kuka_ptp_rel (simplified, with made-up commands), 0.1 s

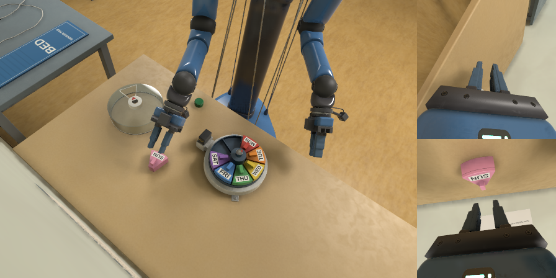R joints -9 4 96 -18 -47 22, 637 -178 900, 81 -10 -57, 12 99 0, 30. L joints 16 -23 120 0 -44 -89, 455 325 890, 77 22 -60, 57 19 80, 21. Torso joints 707. Base. Camera 1006 78 1677, -51 -12 -85, -34 94 7

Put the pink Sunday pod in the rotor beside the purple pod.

R: PTP_REL {A1 0.09, A2 -0.13, A3 0.06, A4 0.09, A5 0.10, A6 -0.09}
L: PTP_REL {A1 -0.05, A2 -0.02, A3 0.04, A4 -0.07, A5 0.00, A6 0.07}
